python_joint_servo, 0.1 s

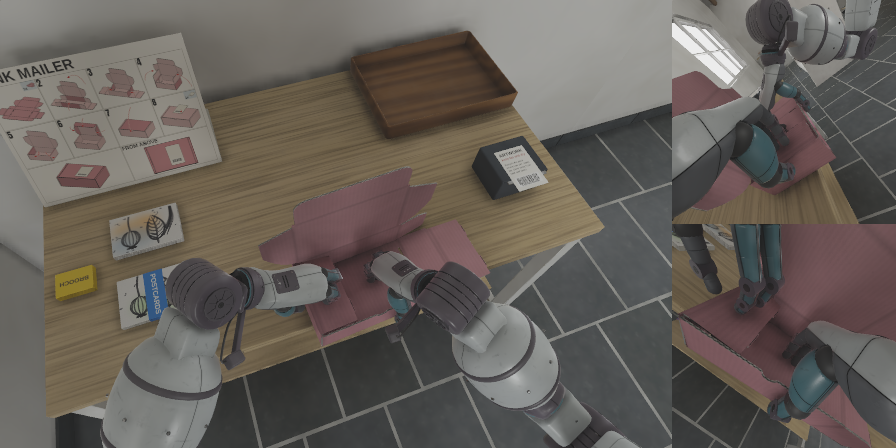R joints 41 16 -25 130 8 -102 25, 580 -77 825, -5 -1 -100, 99 13 -5, 81, tips 21 9 153, 30 113 154, 6 107 154. L joints 56 36 -27 117 79 -80 -42, 601 76 886, 11 -18 -98, -3 98 -19, 34, tips 21 -31 153, 29 -85 155, 5 -86 155. Torso joints 421. Base. Camera 329 132 1658, 47 -17 -87, -33 -94 1
right.servo_j([0.721, 0.279, -0.435, 2.274, 0.148, -1.786, 0.431])
right.gripper.move(0.081)
right.move_thumb(0.021, 0.009, 0.153)
right.move_index(0.030, 0.113, 0.154)
right.move_middle(0.006, 0.107, 0.154)
left.servo_j([0.976, 0.628, -0.463, 2.047, 1.378, -1.391, -0.731])
left.gripper.move(0.034)
left.move_thumb(0.021, -0.031, 0.153)
left.move_index(0.029, -0.085, 0.155)
left.move_middle(0.005, -0.086, 0.155)
torso.move(0.421)
base.move(0.000, 0.000, 0.000)

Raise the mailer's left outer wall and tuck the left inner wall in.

right.servo_j([0.732, 0.272, -0.437, 2.242, 0.168, -1.822, 0.424])
right.gripper.move(0.077)
right.move_thumb(0.021, 0.010, 0.153)
right.move_index(0.030, 0.105, 0.155)
right.move_middle(0.006, 0.107, 0.155)
left.servo_j([0.945, 0.630, -0.428, 2.039, 1.423, -1.358, -0.774])
left.gripper.move(0.036)
left.move_index(0.029, -0.088, 0.156)
torso.move(0.420)
